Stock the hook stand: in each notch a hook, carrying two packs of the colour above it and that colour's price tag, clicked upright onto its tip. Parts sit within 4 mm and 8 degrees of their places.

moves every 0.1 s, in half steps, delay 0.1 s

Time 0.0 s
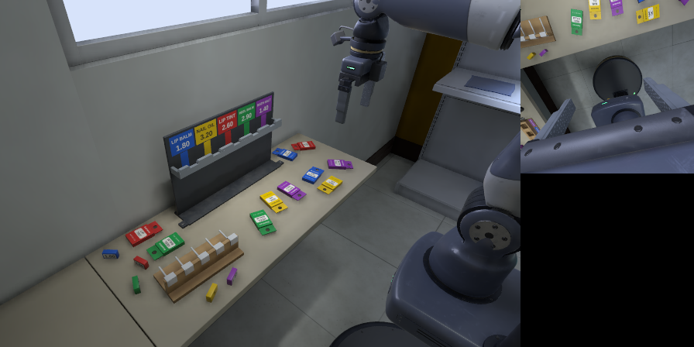C536 R555581418500600500565500576110e620519365

hold
B504498499
B514492498
B527485496
R499502507 B538479495
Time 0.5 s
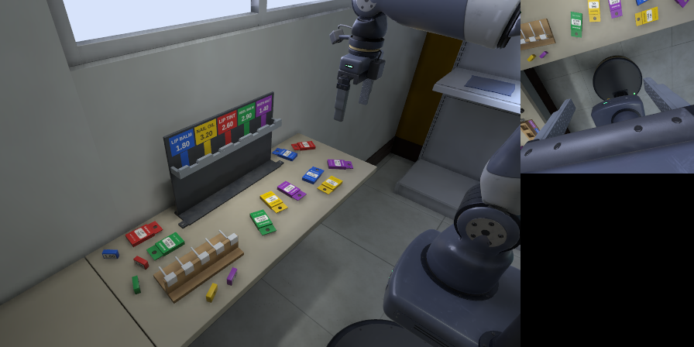C536 R554580421500600500565500576110e619519367

B546475493
B549473493
B550473493
B545475493
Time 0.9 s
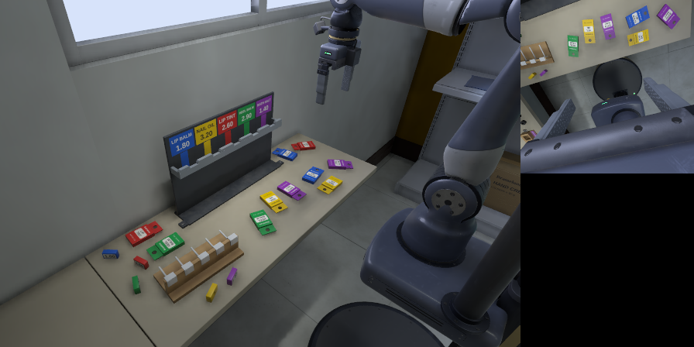C536 R547581445500600500566500575110e612519388

B536480494
B525486496
B511494499
hold
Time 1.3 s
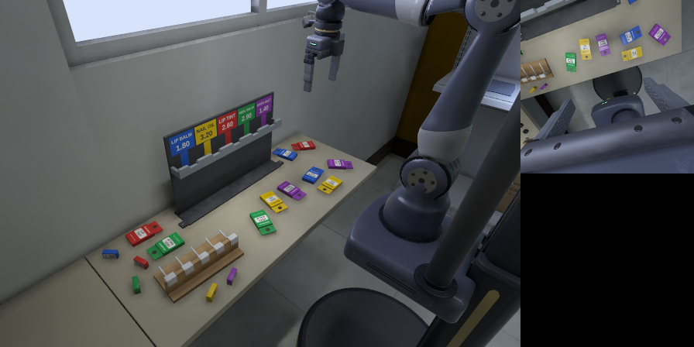C536 R543581462501600500568500574110e606519405

hold
hold
hold
hold
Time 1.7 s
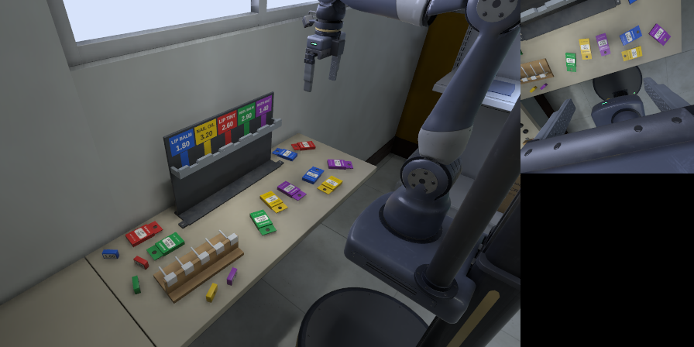C536 R543581462500600500568500574110e606519406

hold
R492508491498498499460
R479518481495498496460
R461532466492496494460
R445546451488494493460
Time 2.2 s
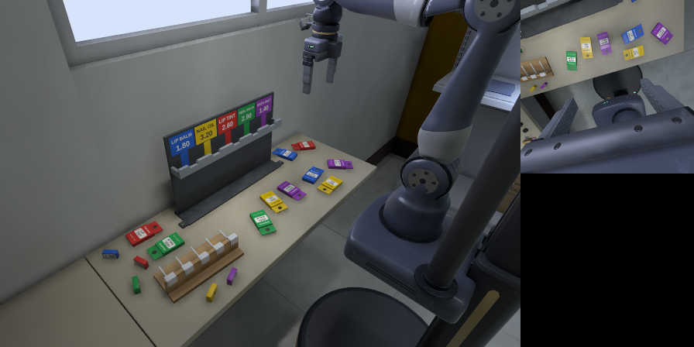C536 R541583460502600498567500574096e605519407

R433560439486494489460
R427564434486494486460
R424566432487494487460
R424568432489496488467
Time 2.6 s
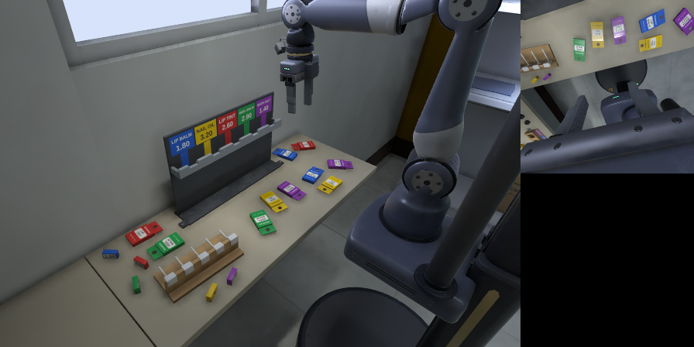C536 R527595447511599490564501577060e593520413

R426566436492498488500
R426566436492500488500
R424568435493500489500
R424570435496502492500
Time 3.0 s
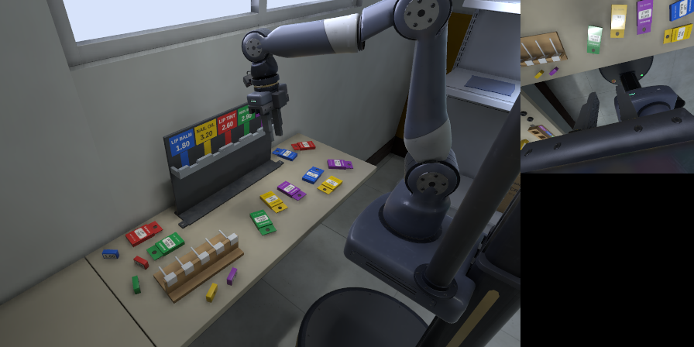C536 R510609433521596483562500578027e574525417

R427568437498504493500
R426568439497504495500
R426572439497506498500
R426574439498506499500
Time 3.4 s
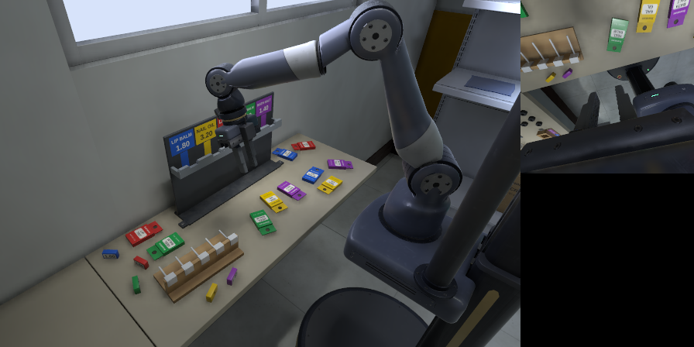C536 R494625418527594481564497577027e554536416

R428572440500508500500
R426576441499508502500
R428576443499508502500
R431578445499510504500
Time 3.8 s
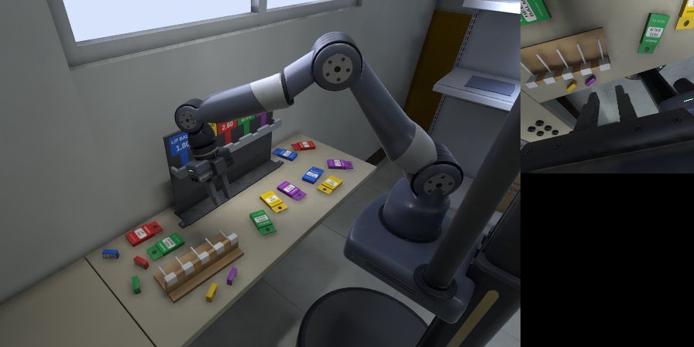C536 R477642404528594479567497574027e537550412

R439578451499510507500
R448574459499508507500
R464558471
R481542485500504503500
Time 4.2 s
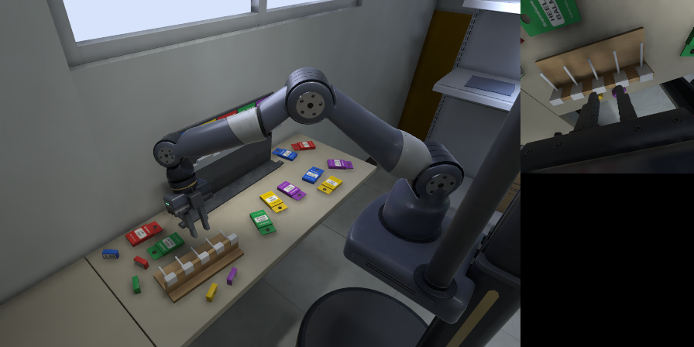C536 R463659393524594477572499569027e526567407

R494522495
R498510499499500502500
hold
hold
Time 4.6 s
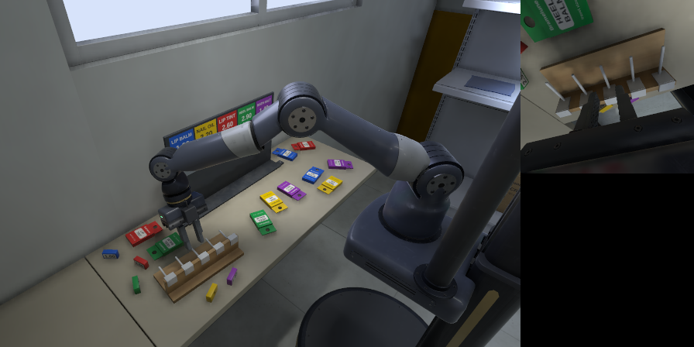C536 R461666391523594477573499568027e523572406

hold
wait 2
R504496501
hold
hold
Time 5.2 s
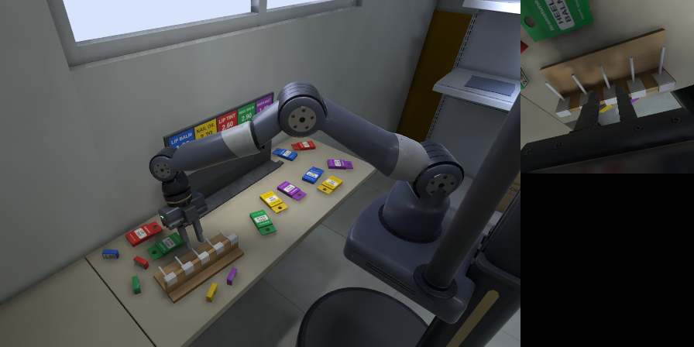C536 R461665391523594476573500568027e523572406

R504498501
hold
R503500500
R503510500
R504522498
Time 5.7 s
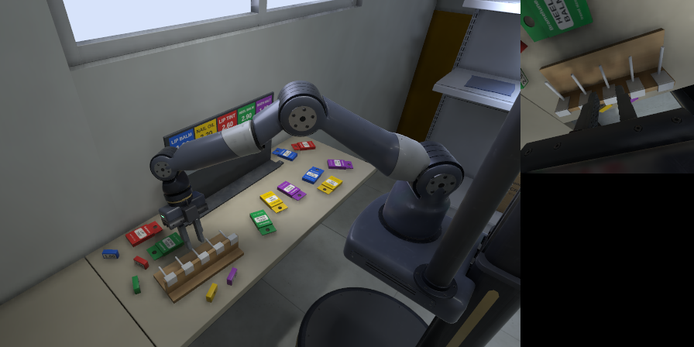C536 R461665391523594476573500568027e523572406

R505536497
R505544497
R507540498
R504530498
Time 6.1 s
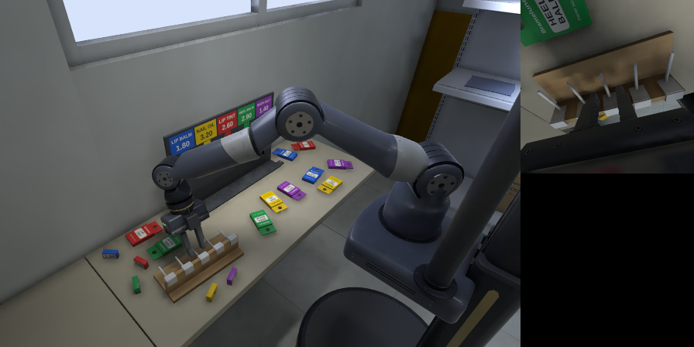C536 R461673391523594476573499568027e522575406

R503518500
R502508501
hold
hold
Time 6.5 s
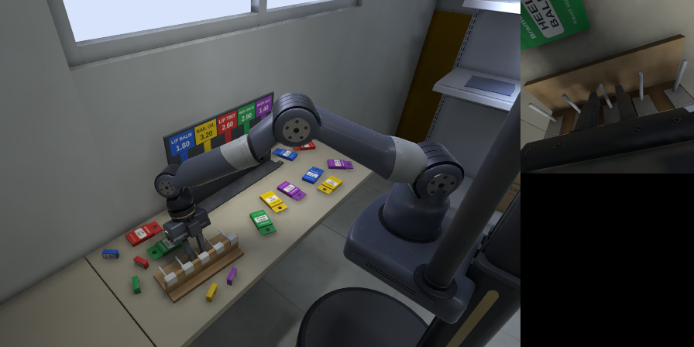C536 R462678391523594476573500568027e521578406

R503498500500502500472
hold
hold
hold
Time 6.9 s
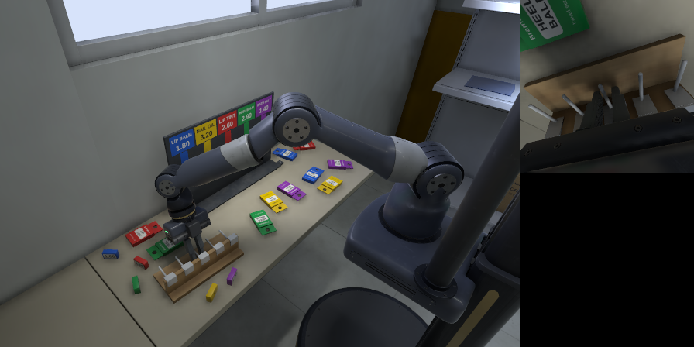C536 R462678391523594476574499568012e521578406

hold
hold
R502496501
R502484501
R502466501
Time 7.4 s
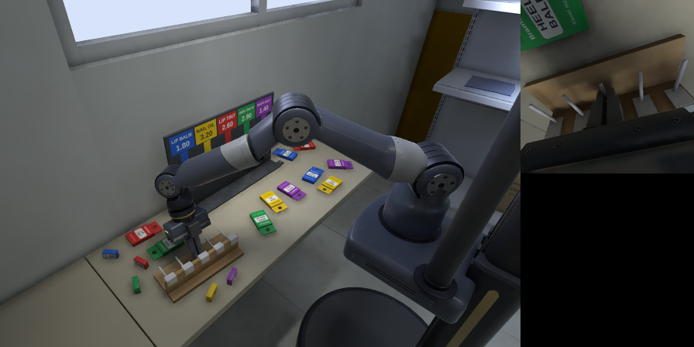C536 R462678391523594476574499568003e521578406

R503446500499498502500
R505432504500492503500
R509424517498470512500
R514424534497446520500
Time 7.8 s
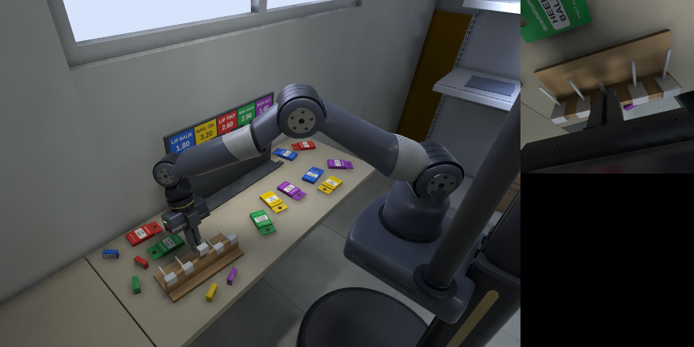C536 R462668391522595477572500570003e523571406

R520432546497430523500
R520444549499422524500
R520452549499418524500
R519456551501418524500
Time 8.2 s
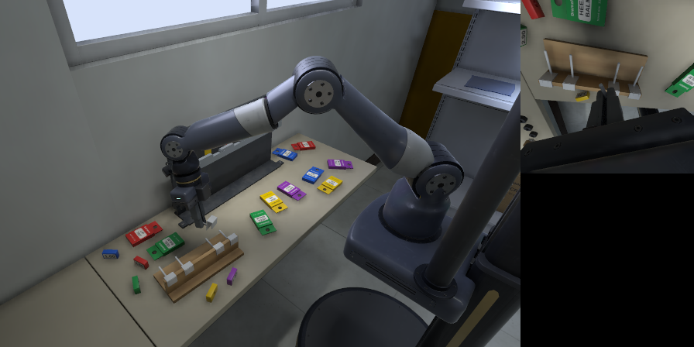C536 R465653400516597484529511595003e531558408

R519462551503418522500
R520464552507416521500
R519466551508414519500
R517466552509414517500
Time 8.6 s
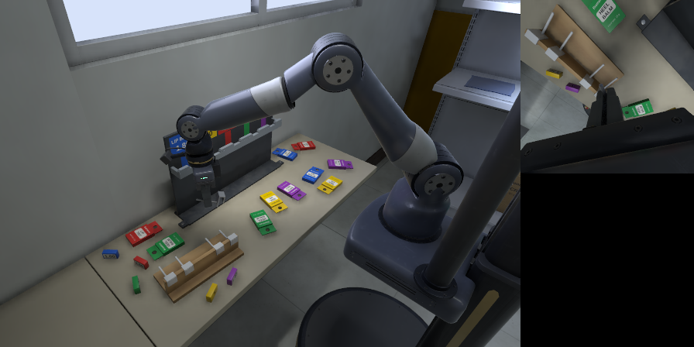C536 R469645411506600492466509593003e540547411

R517468552513414516500
R517470552516416512500
R516472554517414511500
R515472552518414509500
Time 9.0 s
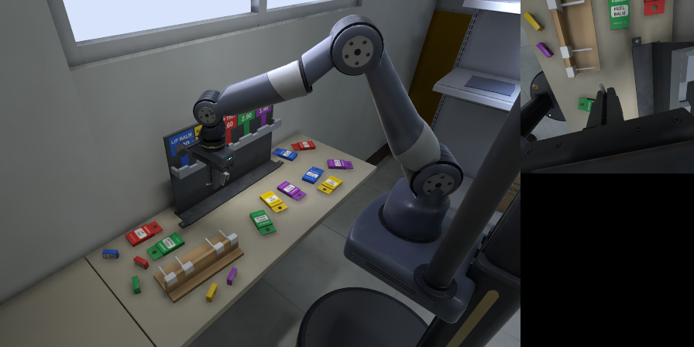C536 R472638422496600502416496553003e548540413

R515474552521414506500
R515476555523416506500
R514480557526416503500
R512482556527418501500
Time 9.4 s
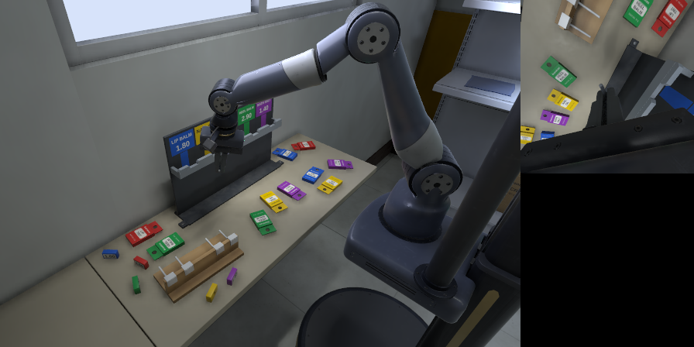C536 R475633434487598511401488491003e556535415

R509486553527424498500
R505492552525434497500
R500500541518452497500
R496504527511470499500
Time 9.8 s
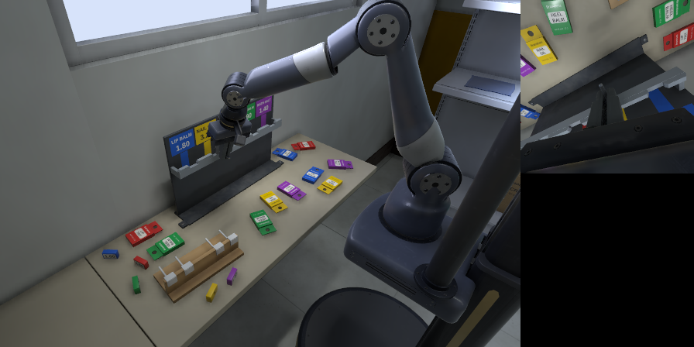C536 R476631446478596520423496436003e560532417

R496506515506486499500
R498504509503496500500
hold
hold
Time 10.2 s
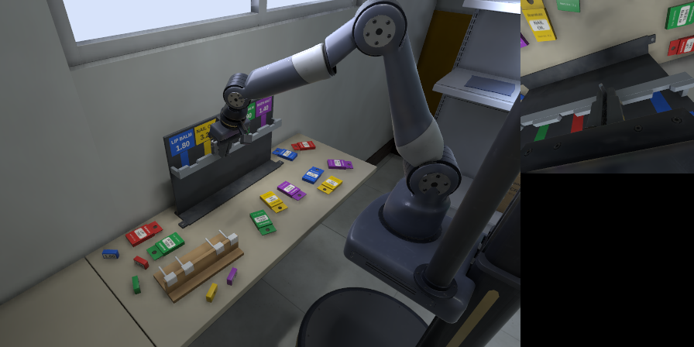C536 R475632450476595522433500426003e559533419

hold
R502510501501500498500
R500522503
R499526502501498498500
R502526501501500498500
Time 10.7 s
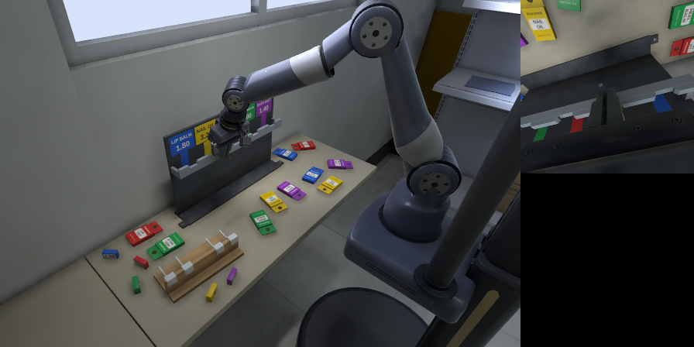C536 R475635450477595523433502426003e557534419

R502524501
R502522501500500500500
R502518501
R503518500
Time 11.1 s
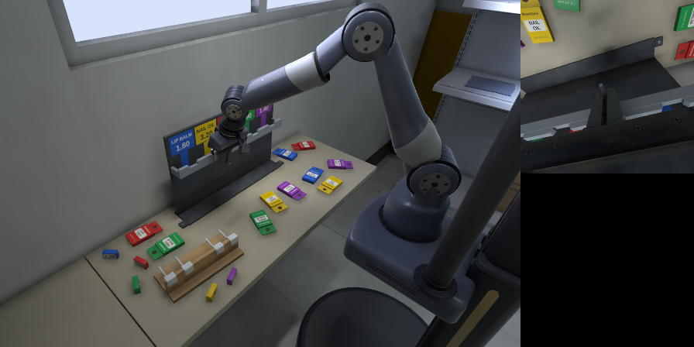C536 R474640450478595523433503426003e554536420

R503512500
R503506500
hold
hold
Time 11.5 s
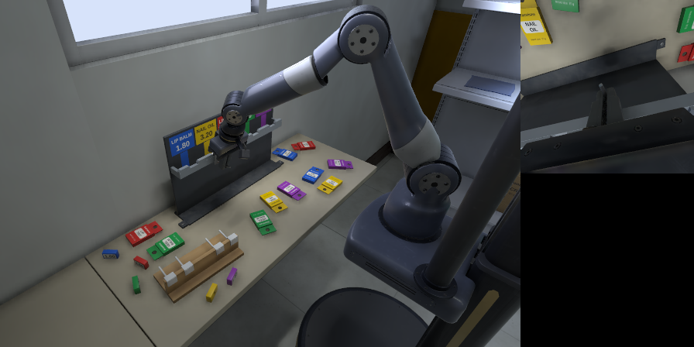C536 R474643450478595523433503426003e553537420

hold
R502500501500500500524
hold
hold
hold
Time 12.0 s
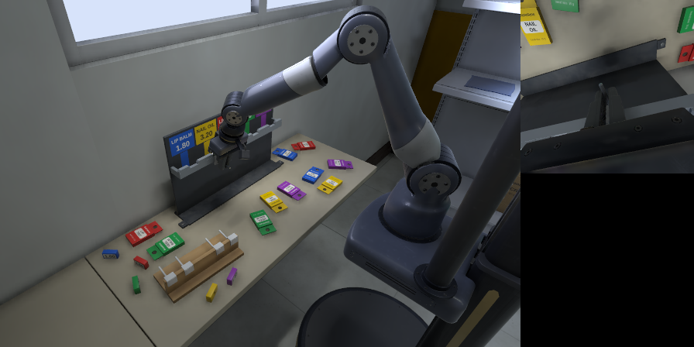C536 R474644450478595523433503426012e553537420

hold
hold
R507492498
R511480493
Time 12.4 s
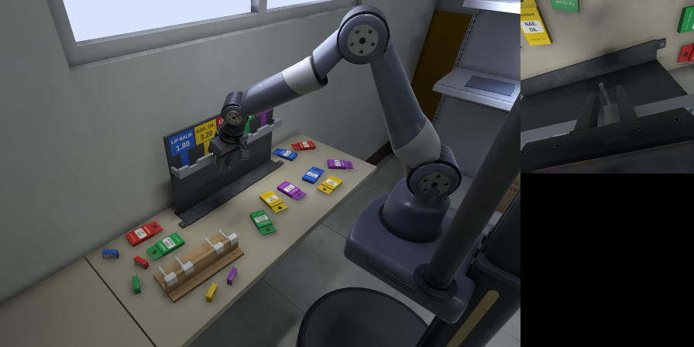C536 R474644450478595523433503426027e553537420

R517472482
R525468469498500499500
R524468445495502496500
R513476413489502491500
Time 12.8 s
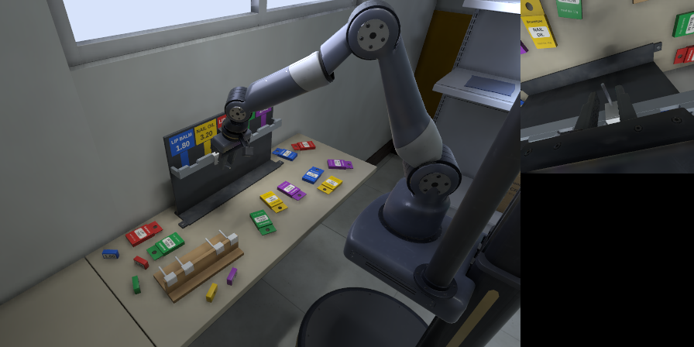C536 R477639446478595523433503426027e557534418

R495492391486504486500
R477508387484506482500
R465520390481506479500
R455528395479504481500
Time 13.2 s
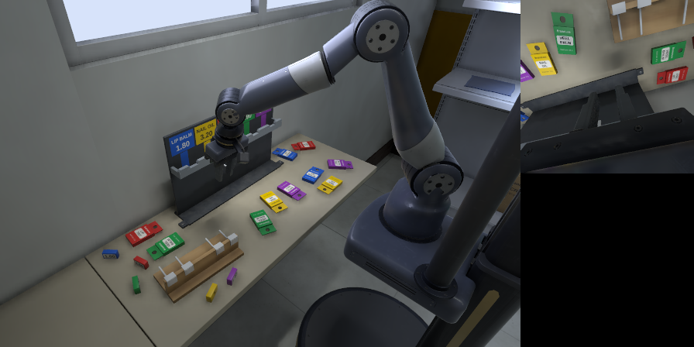C536 R477637425488598514431502428027e555534411

R450538399481504482500
R449544403481504482500
R448548411482504484500
R448554415483504486500
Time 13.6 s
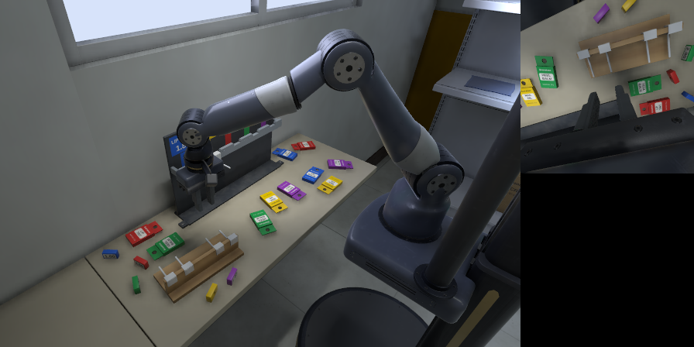C536 R466645402503600501429503430027e539548405

R451562423483504489500
R457564438486502492500
R470556458491500495500
R485544478493500499500
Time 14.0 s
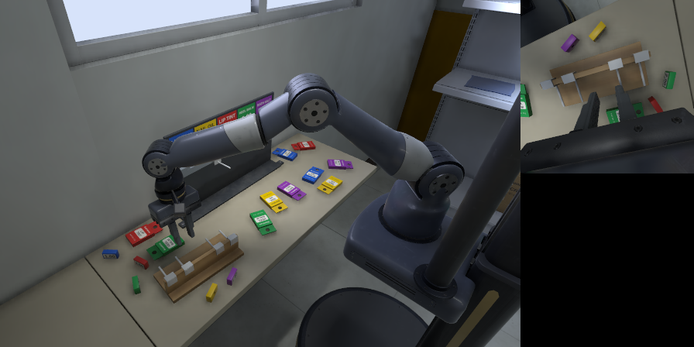C536 R455658386513599489427502432027e525568399

R495528491
R500514497
R501506498
hold
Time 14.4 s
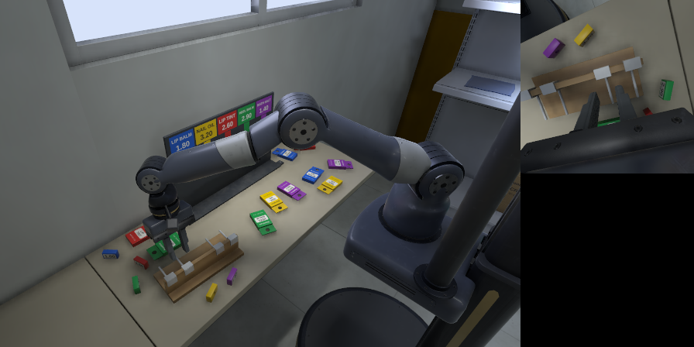C536 R452665382514598486427501431027e522575398

hold
hold
R502508501
R503520500
R503536500
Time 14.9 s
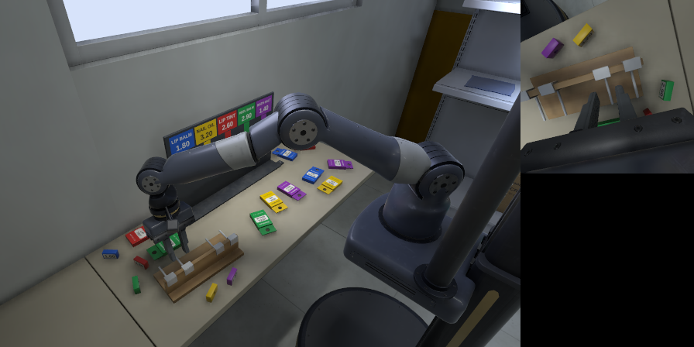C536 R452666382513598486427500431027e522575398

R503546500
R503542500
R503528500
R503516500
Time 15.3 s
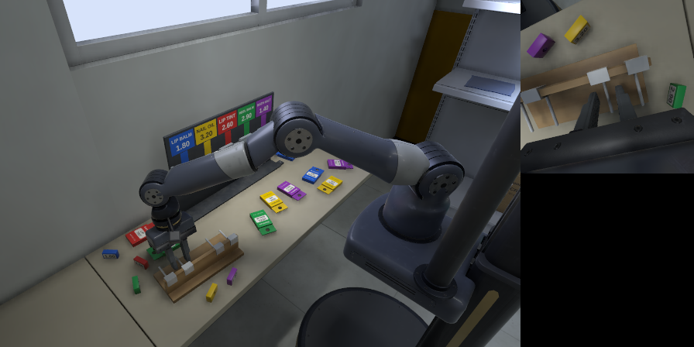C536 R452675382514598486427501431027e520580398

R502508501
hold
hold
R503498500
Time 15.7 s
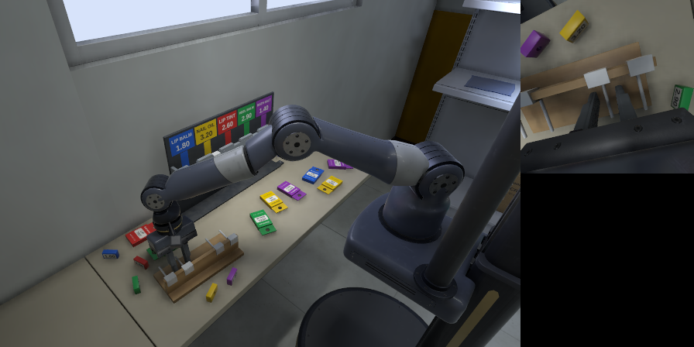C536 R452678382514598486427500431027e519582398

hold
R503498500500500500472
hold
hold
hold
